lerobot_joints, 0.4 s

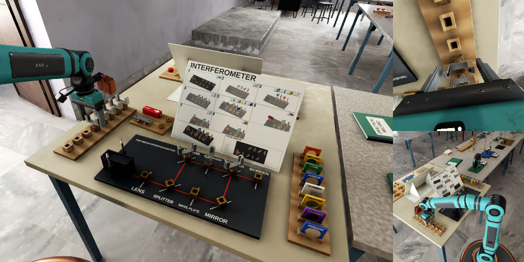R joints -30 -2 112 0 69 16, 547 280 61, 0 0 -100, -24 97 0, 80. Base. Camera 200 -468 580, 64 47 -61, 61 -79 3
{"j1.pos": -29.9, "j2.pos": -1.6, "j3.pos": 112.0, "j4.pos": 0.1, "j5.pos": 69.5, "j6.pos": 16.2, "grip.pos": 73, "forward.pos": 0.0, "left.pos": 0.0, "turn_left.pos": 0.0}

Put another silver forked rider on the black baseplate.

{"j1.pos": -29.9, "j2.pos": -1.6, "j3.pos": 112.3, "j4.pos": 0.2, "j5.pos": 68.9, "j6.pos": 15.9, "grip.pos": 73, "forward.pos": 0.0, "left.pos": 0.0, "turn_left.pos": 0.0}
